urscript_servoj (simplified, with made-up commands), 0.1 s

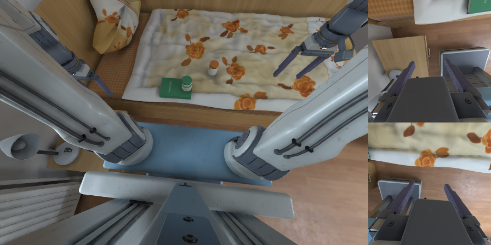R joints 29 15 109 0 56 -29, 613 -369 336, 0 0 -100, 0 -100 0, 80. L joints 46 8 133 0 40 -46, 485 395 282, 0 0 -100, 0 -100 0, 80. Torso joints 471. Camera 216 6 721, 36 4 -93, 10 -99 0
right: servoj([0.5054, 0.2644, 1.9064, -0.0001, 0.9706, -0.5052])
right: rq_move(0)
left: servoj([0.7977, 0.1357, 2.3134, 0.0003, 0.6932, -0.7980])
left: rq_move(0)
set_torso([0.471])

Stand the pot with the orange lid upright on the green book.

sync()
